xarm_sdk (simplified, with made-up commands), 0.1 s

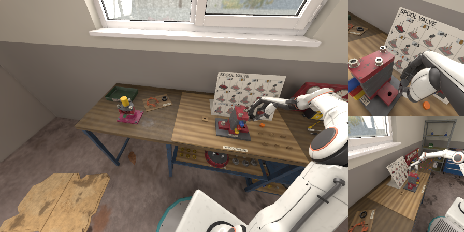R 728 79 134, -22 26 -94, 75 66 1, 22, tips 22 44 177, 33 87 178, 9 88 179, -14 61 80, -31 59 72. Base. Camera 8 202 687, 56 40 -73, 58 -82 0
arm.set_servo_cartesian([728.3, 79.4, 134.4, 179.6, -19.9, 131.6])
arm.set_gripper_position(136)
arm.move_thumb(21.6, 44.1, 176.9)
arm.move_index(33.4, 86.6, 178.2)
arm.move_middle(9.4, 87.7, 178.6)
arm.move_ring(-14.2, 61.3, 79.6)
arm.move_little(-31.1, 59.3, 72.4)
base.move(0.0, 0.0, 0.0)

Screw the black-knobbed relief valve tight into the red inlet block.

arm.set_servo_cartesian([709.2, 66.6, 115.3, 180.4, -20.0, 135.2])
arm.set_gripper_position(42)
arm.move_thumb(22.6, 56.5, 173.7)
arm.move_index(32.3, 80.7, 176.8)
arm.move_middle(9.0, 81.3, 176.1)
arm.move_ring(-14.3, 61.7, 79.2)
arm.move_little(-30.1, 58.4, 73.0)
base.move(0.1, 0.0, 0.0)
